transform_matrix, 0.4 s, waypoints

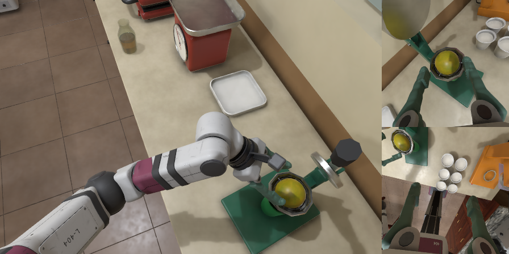R 533 3 451, 0 0 -100, 0 -100 0, 100. L 575 269 211, 61 -53 -59, -66 -75 0, 72. Camera 314 193 765, 20 44 -88, 93 -37 3
right matrix: 1.000 0.001 -0.002 0.533 0.001 -1.000 0.001 0.003 -0.002 -0.001 -1.000 0.451; gripper: 0.100
left matrix: 0.444 -0.658 0.608 0.575 -0.389 -0.753 -0.531 0.269 0.807 -0.001 -0.591 0.211; gripper: 0.072

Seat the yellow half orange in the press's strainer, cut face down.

right matrix: 1.000 0.001 0.000 0.531 0.001 -1.000 0.000 0.005 0.000 0.000 -1.000 0.452
left matrix: 0.441 -0.662 0.606 0.506 -0.388 -0.750 -0.536 0.329 0.809 0.002 -0.588 0.236; gripper: 0.100
